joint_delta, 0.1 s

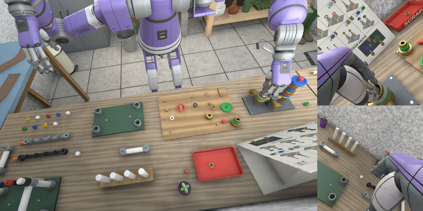R joints 3 69 77 124 91 -110 15, 295 -437 317, 0 0 -100, 100 0 0, 96, tips 15 -12 123, 21 106 124, 4 106 125, -13 107 122. L joints 130 92 -117 114 73 -43 18, 455 387 96, 2 0 -100, -98 18 -2, 10, tips 15 -33 125, 24 -58 126, 6 -59 126, -10 -40 66. Torso joints 444. Base. Camera 791 -78 663, -53 -1 -85, 14 99 -9

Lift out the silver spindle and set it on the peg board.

L500500500500500500500490t500496498i499501499m500506498r500500497 B500500500
